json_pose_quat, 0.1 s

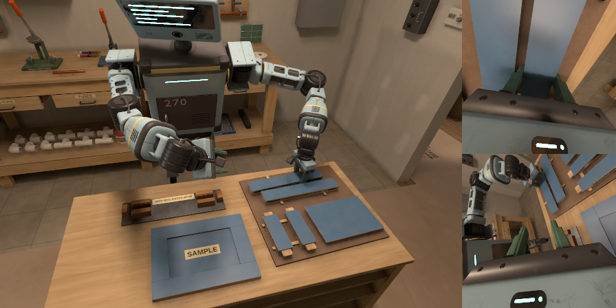R 558 65 309, -45 68 -58, 73 -9 -68, 46. L 405 450 31, 0 0 -100, -100 -8 0, 56. Base. Camera 1208 -77 869, -76 20 -62, 22 97 3
{"right": {"position": [0.558, 0.065, 0.309], "rotation": [0.461, -0.737, -0.494, -0.001], "gripper": 0.046}, "left": {"position": [0.405, 0.450, 0.031], "rotation": [0.000, -0.735, 0.678, 0.000], "gripper": 0.056}, "base": [0.000, 0.000, 0.000]}

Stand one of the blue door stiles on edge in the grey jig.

{"left": {"position": [0.404, 0.450, 0.031], "gripper": 0.045}}
